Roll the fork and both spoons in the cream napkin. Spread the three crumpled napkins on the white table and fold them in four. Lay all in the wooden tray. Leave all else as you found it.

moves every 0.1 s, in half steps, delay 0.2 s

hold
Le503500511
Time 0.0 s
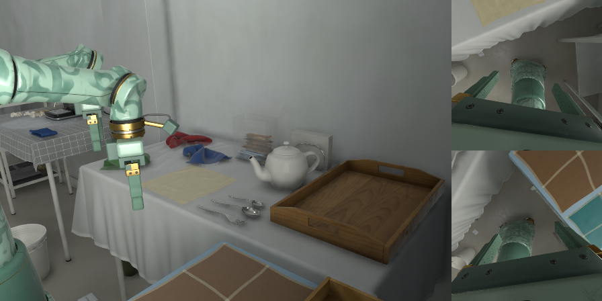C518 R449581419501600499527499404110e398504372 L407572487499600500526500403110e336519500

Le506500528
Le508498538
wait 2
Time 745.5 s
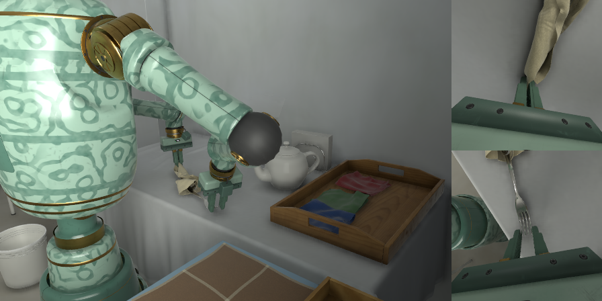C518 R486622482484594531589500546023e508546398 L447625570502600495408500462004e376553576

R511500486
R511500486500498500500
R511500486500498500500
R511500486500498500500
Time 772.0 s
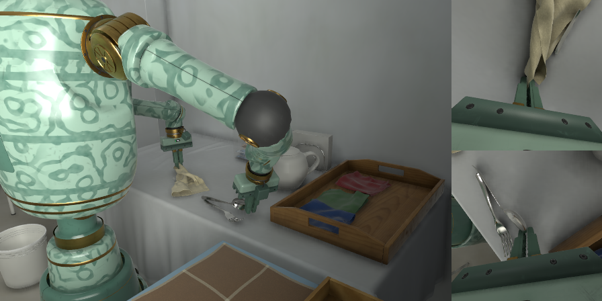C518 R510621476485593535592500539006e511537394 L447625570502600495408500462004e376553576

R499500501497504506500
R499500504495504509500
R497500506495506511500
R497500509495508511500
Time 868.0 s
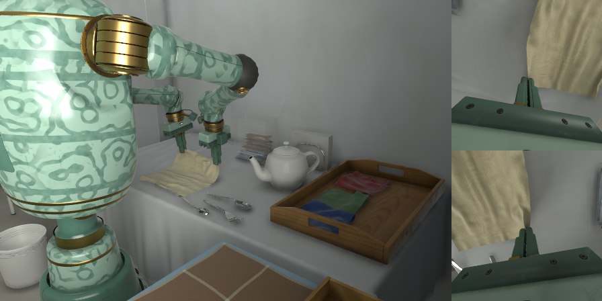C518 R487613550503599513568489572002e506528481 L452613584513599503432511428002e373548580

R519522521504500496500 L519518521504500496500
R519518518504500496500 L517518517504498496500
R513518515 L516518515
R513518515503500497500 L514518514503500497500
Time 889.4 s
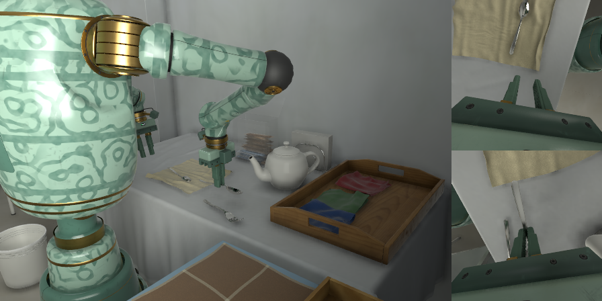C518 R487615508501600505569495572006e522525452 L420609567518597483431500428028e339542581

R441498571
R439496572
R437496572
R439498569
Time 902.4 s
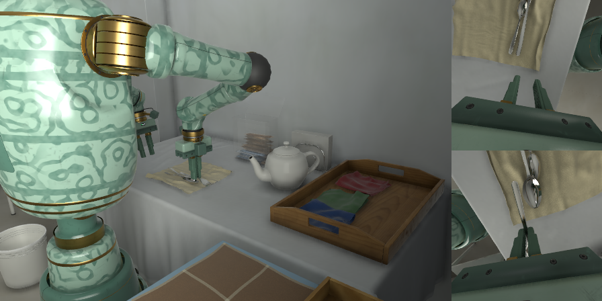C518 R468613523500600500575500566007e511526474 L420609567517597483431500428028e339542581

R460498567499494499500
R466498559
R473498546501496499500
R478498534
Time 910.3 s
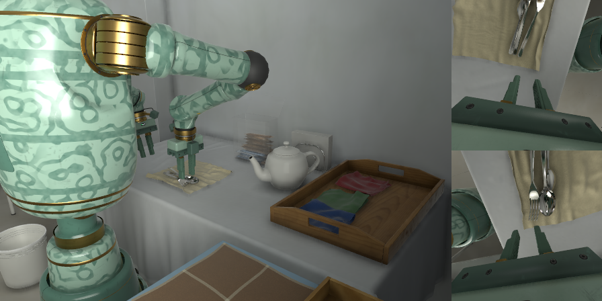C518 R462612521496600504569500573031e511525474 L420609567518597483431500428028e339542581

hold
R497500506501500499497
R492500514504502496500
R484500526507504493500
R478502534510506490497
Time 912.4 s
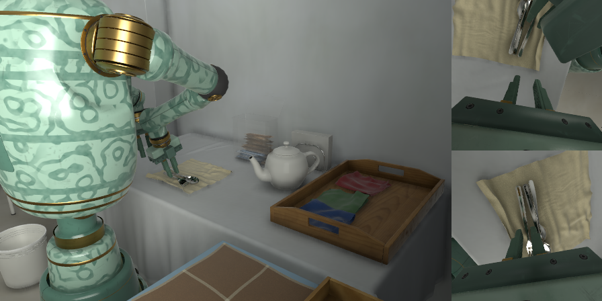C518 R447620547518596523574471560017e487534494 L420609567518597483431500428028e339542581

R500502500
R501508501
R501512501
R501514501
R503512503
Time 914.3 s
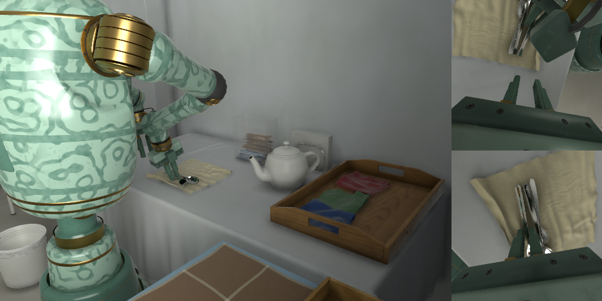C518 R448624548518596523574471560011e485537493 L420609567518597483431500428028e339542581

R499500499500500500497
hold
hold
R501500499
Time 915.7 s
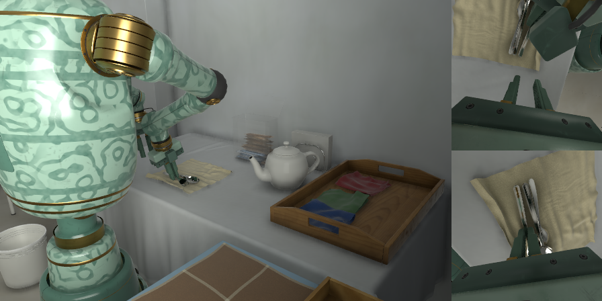C518 R448623548517596522575472560007e486537493 L420609567518597483431500428028e339542581

R500478500493498504500
R500484500492498506500
R503490500490498507500
R506496503489496509500
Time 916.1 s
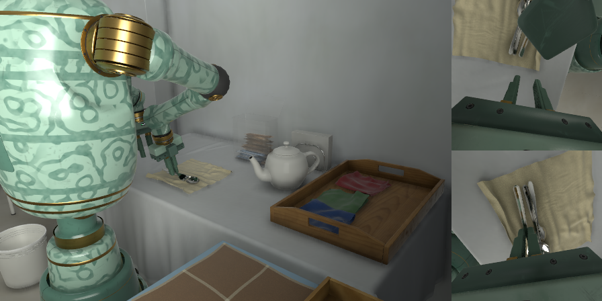C518 R448619548513597518575478563007e487534493 L420609567518597483431500428028e339542581

R509498505487494510500
R511498508488494513500
R513498510489494512500
R514500508487494510500
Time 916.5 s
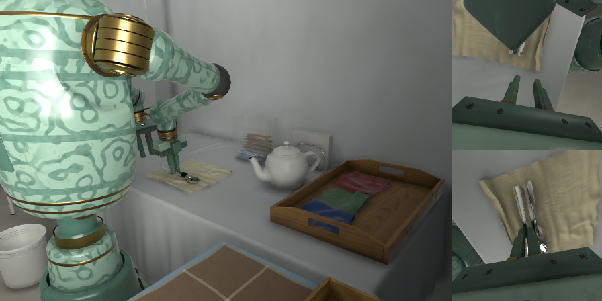C518 R449618548506599510574489567007e488534493 L420609567518597483431500428028e339542581

R510498507490496507500
R507498504494498506500
hold
hold
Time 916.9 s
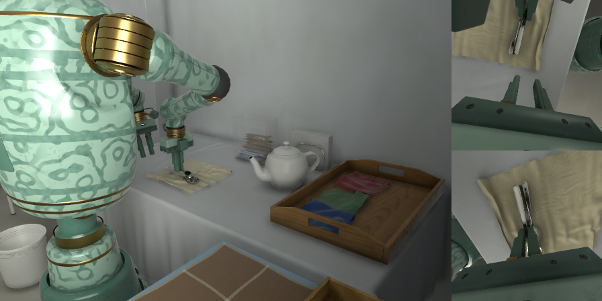C518 R452618550498600503572499570007e488535493 L420609567518597483431500428028e339542581

hold
R500500500
R500502500
R500506500499500501500
R500508500497500503500
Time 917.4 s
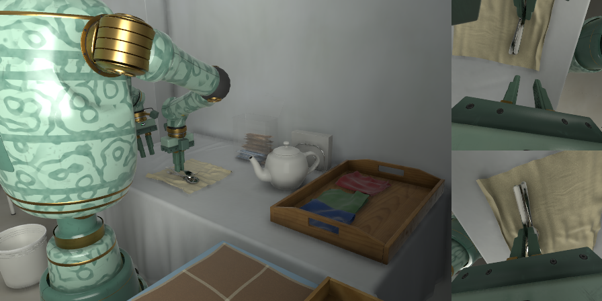C518 R452618551498600502572500570007e488535493 L420609567518597483431500428028e339542581

R500510500497500503500
R500510497
R501506499499500501500
R500502500
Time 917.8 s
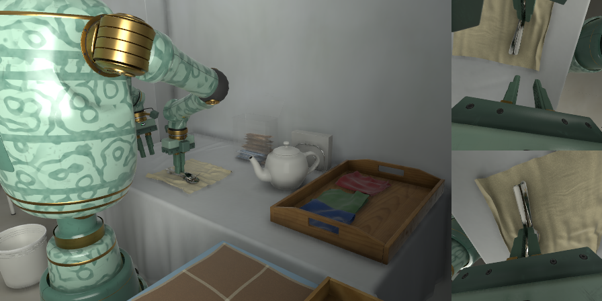C518 R452620551496600500572503570007e487536493 L420609567518597483431500428028e339542581

hold
R500500500
R501500499
hold
hold
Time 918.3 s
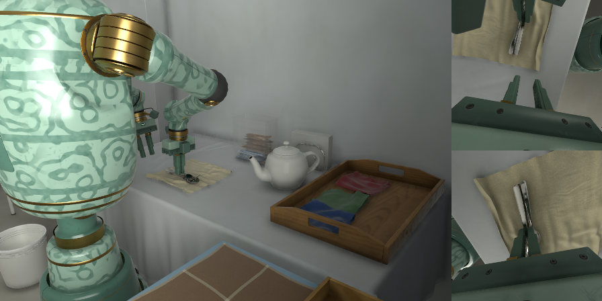C518 R452621551495600500571503570007e486537493 L420609567518597483431500428028e339542581

hold
R500500500
R500502500
R499502499
R499502499
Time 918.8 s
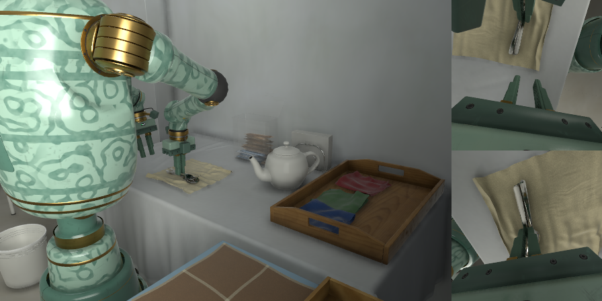C518 R452621551495600500571503570007e486537492 L420609567518597483431500428028e339542581

hold
hold
R500500500500500500503
hold
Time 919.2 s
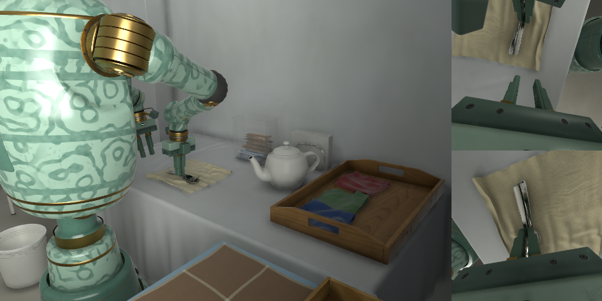C518 R452622551495600500571503570007e486538492 L420609567518597483431500428028e339542581

hold
hold
R499500499500500500504
hold
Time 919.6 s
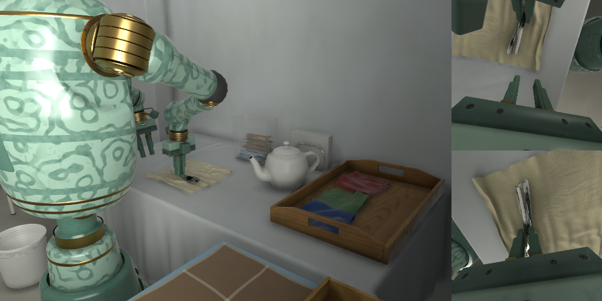C518 R452622551495600500571503570009e486538493 L420609567518597483431500428028e339542581

hold
hold
hold
R501492499
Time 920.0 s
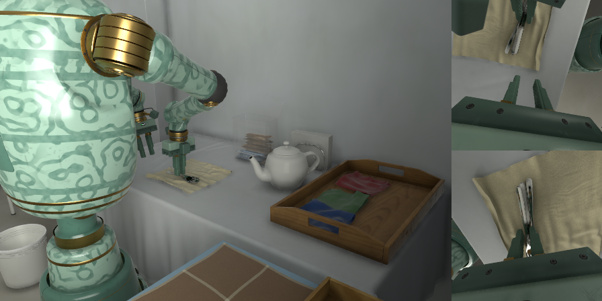C518 R452622551495600500571503570013e486538493 L420609567518597483431500428028e339542581

R501484499
R501472499e513478504
R500462497500498500503e514470505
R500464497
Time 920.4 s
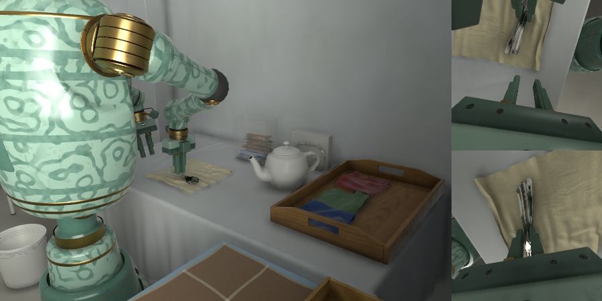C518 R452619550495600500572503570013e487537492 L420609567518597483431500428028e339542581

R500472497
R500484497
R500492500
hold
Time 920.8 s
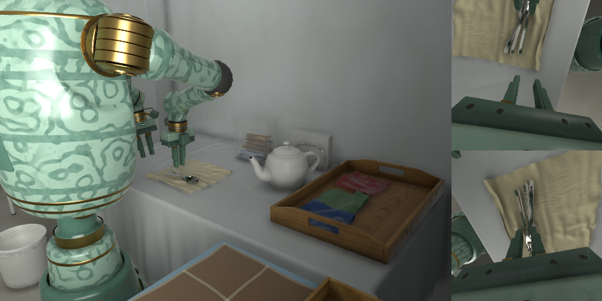C518 R452613550495600500571503570016e490532493 L420609567518597483431500428028e339542581

hold
hold
R501498490 L500502497501500501500
R504494482500500500503 L500504494503500503500
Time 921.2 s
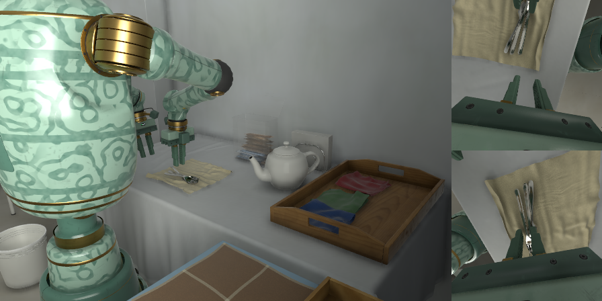C518 R452612550495600500571503570016e490531493 L420609567518597483431500428028e339542581

R506490470 L500506489504500504500
R509490462 L501508484507500507500
R512492456 L501510482507500510500
R512494456 L501512482507500510500
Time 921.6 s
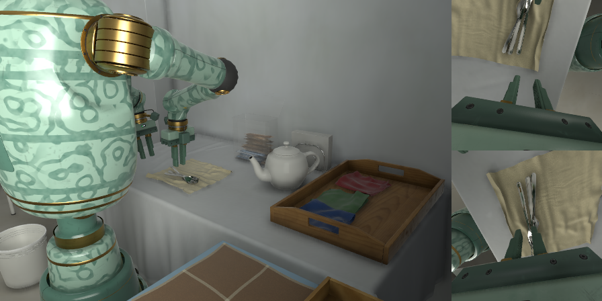C518 R453611545495600500571503570019e493530491 L420611566515598486431500427028e340542581

R513496454 L501514482509500508500
R515500453500500500504 L500516483509500508500
R519504449501498499500 L501514484507500507500
R522508449 L501512487506500506500
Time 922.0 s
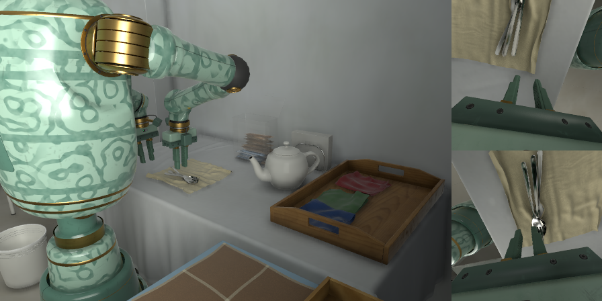C518 R456610536495600500571503570019e500528486 L420614562509599491431500427028e345545580

R520510450501496499500 L500514489504500504500
R519512451501496499503 L500516492504500504500
R516514460501498499500 L498516493
R514516471 L500516494501500501500
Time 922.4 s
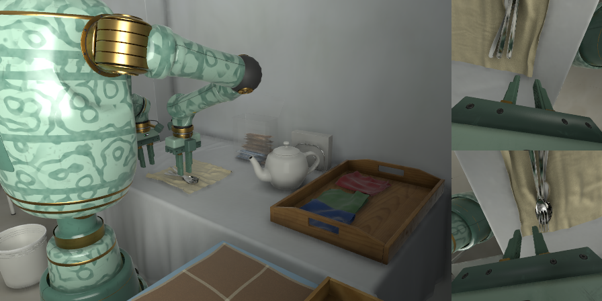C518 R460612525497600502569501572026e507528478 L420617560505600495431500427028e348548580

R509524481 L500516494501500501500
R507530487 L501514496501500501500
R503532491 L501510496501500501500
R501526496 L500506497
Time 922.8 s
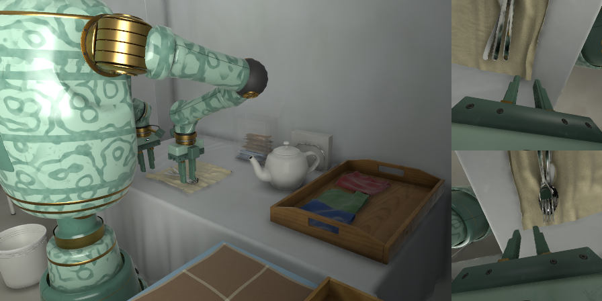C518 R463616520497600502569500572026e511530473 L420620558503600497431500427028e350550578

R500514497 L499504499
hold
hold
hold
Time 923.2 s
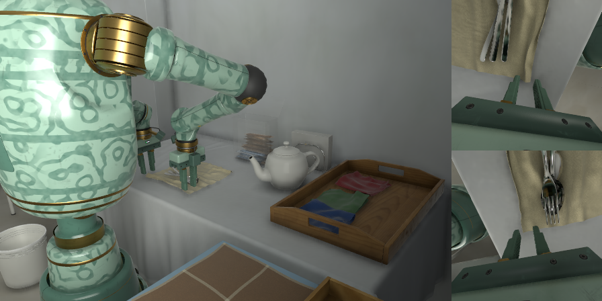C518 R463621519497600502569500572026e510533472 L420622558503600497431500427028e351551578

R500504500 L500504500
R500510500 L500508500
R500514500 L500514500
R500516500 L501516499
R500516500 L501514499
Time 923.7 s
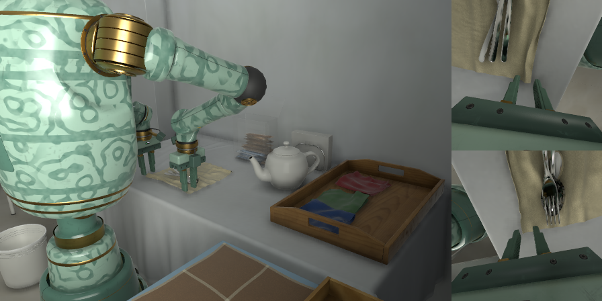C518 R463622519497600502569500572026e510534472 L421623558503600497431500427028e351551578

R500512500 L501510499
hold
hold
R500502500 L500500500
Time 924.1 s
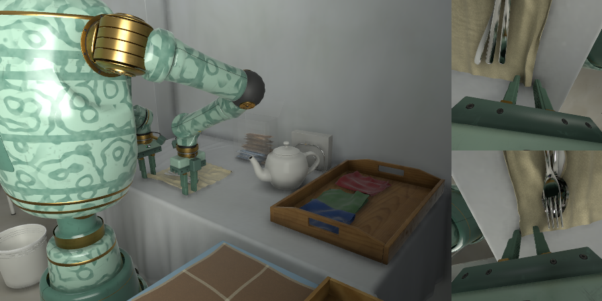C518 R464625519497600502569500572026e509536472 L421626558503600497431500427028e351553577

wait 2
R500502500500498500496 L500500500500500500496
hold
R499502499500500500500 L500500500500500500497
hold
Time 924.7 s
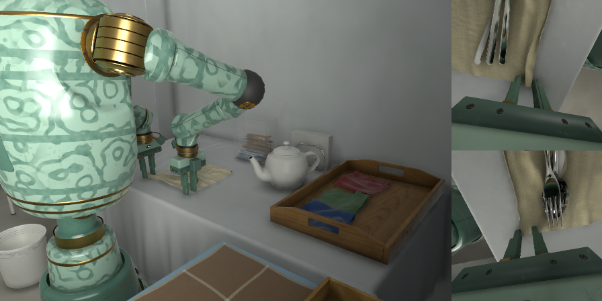C518 R464625519497600502569500573022e509536472 L421626558503600497431500427024e351553577

hold
hold
R499500499500500500496 L499500499500500500496
hold
R500502500500500500496
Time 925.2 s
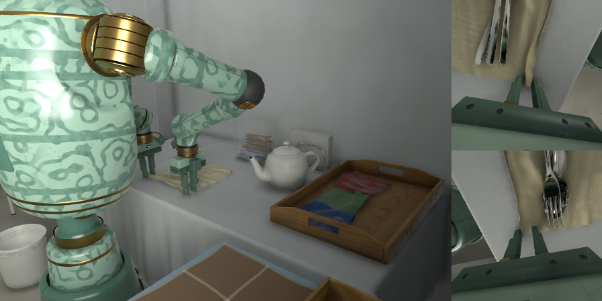C518 R464625519497600503569500573022e509536472 L421626558503600497431500427021e351553577

hold
R499500499500500500505
hold
L500500500
hold
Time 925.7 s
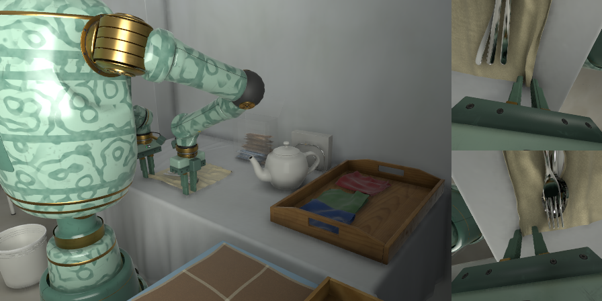C518 R464625519498600503569500573017e508536472 L421626558503600497431500427017e351553577

R500500500499500501496 L500500500500500500496
hold
hold
hold
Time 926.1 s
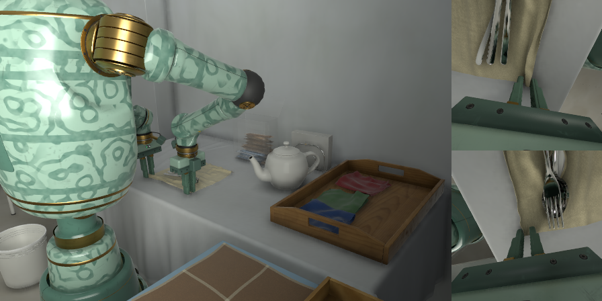C518 R464625519497600502569500573013e509536472 L421626558503600497431500427013e351553577

R500502500500500500496 L500500500500500500496
hold
hold
hold
